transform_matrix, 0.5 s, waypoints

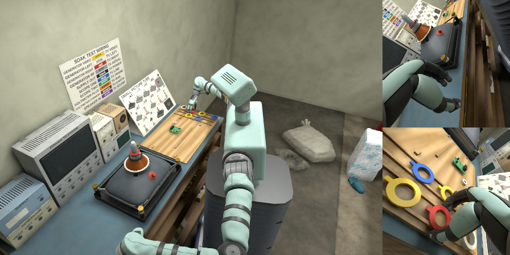R 356 -615 804, 0 0 -100, 45 89 0, 50, tips 13 8 105, 20 70 105, 6 71 106. L 378 464 954, -1 0 -100, -37 93 0, 36, tips 13 -15 104, 20 -63 106, 6 -64 105. Base. Camera 133 874 1868, 12 -77 -63, -99 -16 0
right matrix: -0.891 0.454 0.001 0.356 0.454 0.891 -0.002 -0.615 -0.001 -0.001 -1.000 0.804; gripper: 0.050; thumb: 0.013 0.008 0.105; index: 0.020 0.070 0.105; middle: 0.006 0.071 0.106
left matrix: -0.927 -0.374 -0.007 0.378 -0.374 0.927 -0.001 0.464 0.007 0.002 -1.000 0.954; gripper: 0.036; thumb: 0.013 -0.015 0.104; index: 0.020 -0.063 0.106; middle: 0.006 -0.064 0.105
base: 0.000 0.000 0.000

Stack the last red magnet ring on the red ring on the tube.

right matrix: -0.891 0.454 0.000 0.356 0.454 0.891 -0.002 -0.615 -0.001 -0.002 -1.000 0.804; gripper: 0.030; thumb: 0.013 0.015 0.105; index: 0.020 0.066 0.105; middle: 0.006 0.065 0.105
left middle: 0.005 -0.064 0.105
